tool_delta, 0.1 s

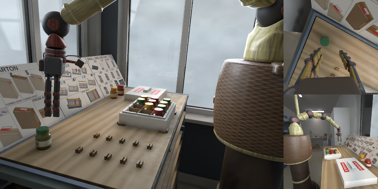R -294 245 684, -7 100 -1, -21 -1 98, 60. Base. Camera 395, 1 26 97, 100 -6 0

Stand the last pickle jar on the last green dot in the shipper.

R527479516500501500500 B500500500
